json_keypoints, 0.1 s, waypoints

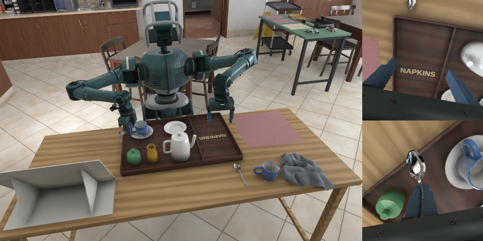R 380 -237 107, 1 1 -100, -92 39 0, 5. L 500 207 200, -1 0 -100, -8 -100 0, 93. Base. Camera 1436 -107 863, -82 11 -56, 16 99 -4
{"right": {"points": [379.6, -238.2, 227.3, 392.1, -242.2, 107.4, 368.8, -232.4, 107.3]}, "left": {"points": [501.7, 207.1, 319.7, 495.6, 151.0, 199.6, 505.2, 263.8, 199.8]}, "base": [0.0, 0.0, 0.000]}

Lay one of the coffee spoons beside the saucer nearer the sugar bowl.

{"right": {"points": [373.7, -218.1, 220.8, 386.6, -220.2, 100.9, 362.3, -214.1, 100.7]}, "left": {"points": [501.7, 207.1, 319.8, 495.7, 150.9, 199.8, 505.2, 263.7, 199.9]}, "base": [0.8, -0.2, 0.000]}
